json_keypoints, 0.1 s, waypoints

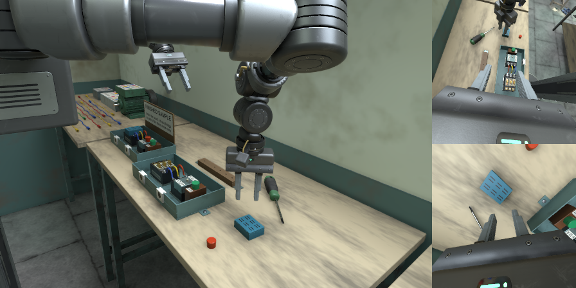R 480 -248 891, 1 0 -100, -81 59 0, 34. L 451 81 1106, 1 -71 -71, -100 0 -1, 54. Camera 73 -736 1272, 50 78 -36, 85 -53 2
{"right": {"points": [479.5, -247.7, 1010.6, 502.0, -263.8, 890.8, 458.4, -231.8, 890.5]}, "left": {"points": [450.3, 165.7, 1190.8, 414.3, 80.8, 1105.6, 488.0, 81.0, 1106.2]}}

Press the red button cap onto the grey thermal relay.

{"right": {"points": [412.7, -270.7, 1004.6, 434.1, -286.9, 884.5, 390.7, -254.4, 884.6]}, "left": {"points": [451.4, 165.7, 1190.5, 414.3, 81.1, 1105.4, 488.0, 80.5, 1105.8]}}
